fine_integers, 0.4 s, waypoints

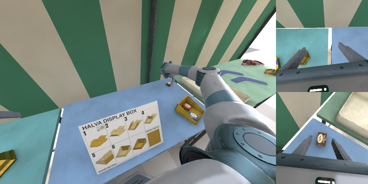R 720 -737 97, 23 -59 -77, -93 -36 0, 78. L 585 403 313, 64 7 -76, 11 -99 0, 128. Base. Head -27 42. Camera 130 -39 667, 66 -34 -67, -46 -89 0
72013,-73746,9746,21786,-14946,7808,7757,58475,40345,31307,-29099,-1534,-10634,12800,0,0,0,-4790,7304

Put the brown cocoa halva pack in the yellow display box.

72709,-76256,3373,21516,-15191,7808,7757,58451,40339,31317,-29113,-1536,-10649,12800,7,10,-1,-4786,7307
